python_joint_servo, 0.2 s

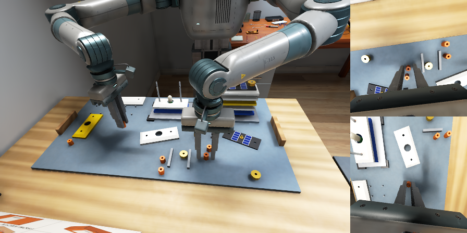R joints 84 51 -90 101 85 -85 -28, 612 -310 933, 1 1 -100, 98 -19 1, 15. L joints 85 7 -97 67 88 -80 61, 696 -15 891, 0 -1 -100, 1 -100 1, 31. Torso joints 735. Base. Camera 1049 -15 1344, -75 -17 -64, -15 98 -9
right.servo_j([1.469, 0.882, -1.574, 1.765, 1.484, -1.492, -0.494])
right.gripper.move(0.015)
left.servo_j([1.478, 0.125, -1.690, 1.169, 1.534, -1.405, 1.062])
left.gripper.move(0.031)
torso.move(0.735)
base.move(0.000, 0.000, 0.000)

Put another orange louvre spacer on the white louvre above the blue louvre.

right.servo_j([1.539, 0.891, -1.559, 1.929, 1.537, -1.563, -0.395])
right.gripper.move(0.009)
left.servo_j([1.474, 0.125, -1.692, 1.168, 1.531, -1.402, 1.062])
torso.move(0.738)
